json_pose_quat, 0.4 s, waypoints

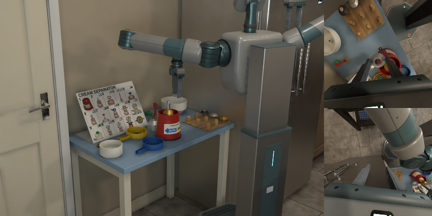R 132 -396 618, 0 0 -100, 0 100 0, 60. L 440 182 226, 0 -1 -100, -98 17 0, 57. Base. Camera -1439 1389 883, 82 -48 -32, -51 -86 0
{"right": {"position": [0.132, -0.396, 0.618], "rotation": [0.002, 0.000, -1.000, -0.002], "gripper": 0.060}, "left": {"position": [0.440, 0.182, 0.226], "rotation": [0.001, 0.643, -0.766, 0.003], "gripper": 0.057}, "base": [0.000, 0.000, 0.000]}

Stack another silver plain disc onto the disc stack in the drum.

{"right": {"position": [0.131, -0.395, 0.619], "rotation": [0.001, 0.000, -1.000, -0.001]}, "left": {"position": [0.401, 0.262, 0.224], "rotation": [0.002, 0.643, -0.766, -0.003], "gripper": 0.053}}
